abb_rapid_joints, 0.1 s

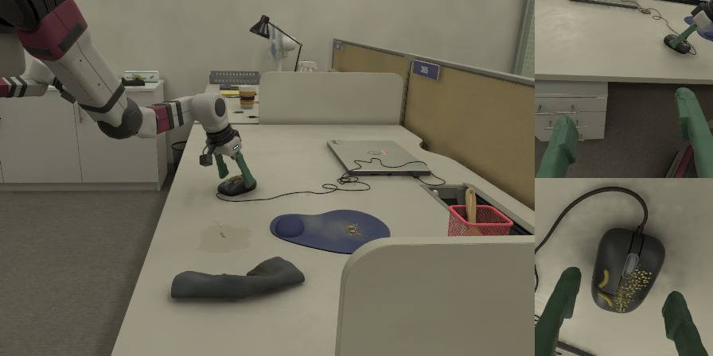R joints 34 -7 60 -10 -70 17, 576 -166 39, 40 -2 -92, 5 100 0, 86. L joints 13 44 65 -76 69 -60, 494 308 173, 49 -71 -50, -63 -69 36, 100. Torso joints 779. Camera -264 -992 435, 72 62 -32, 65 -76 2
T_ROB_R: MoveAbsJ [33.8,-6.6,60.4,-9.5,-69.9,16.5], vmax, fine, tool0;
T_ROB_R: g_MoveTo 85.7;
T_ROB_L: MoveAbsJ [12.9,44.3,64.8,-76.3,68.8,-59.7], vmax, fine, tool0;
T_ROB_L: g_MoveTo 100.0;
Set_torso [779.0];

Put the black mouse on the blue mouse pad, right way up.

T_ROB_R: MoveAbsJ [35.4,-5.9,54.1,-9.1,-65.0,17.5], vmax, fine, tool0;
